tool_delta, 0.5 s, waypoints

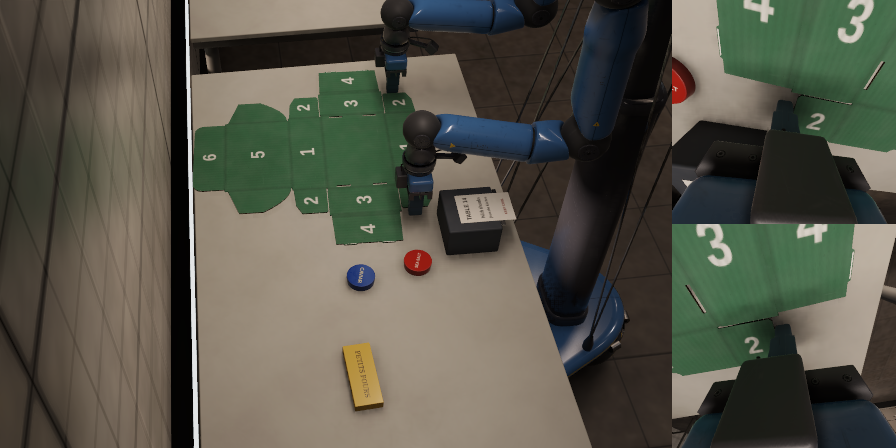R 135 1386 1659, 0 100 4, -7 -4 100, 0. L 167 1386 1255, 1 100 -4, -8 4 100, 0. Base. Camera 2299, 0 75 66, 100 0 0

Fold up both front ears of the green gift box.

R500490500500500499501 L500511501499500500501 B500500500
